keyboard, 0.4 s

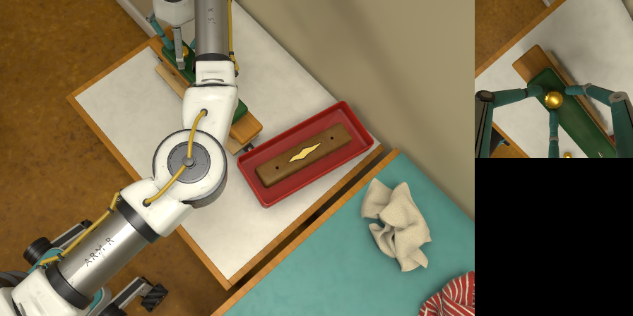R -92 881 551, 0 100 1, 90 1 -44, 43, tips 0 -28 199, 24 14 199, -24 14 199. Camera 1018, 3 94 33, 100 -3 0

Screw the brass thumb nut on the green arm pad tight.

> q50 x1
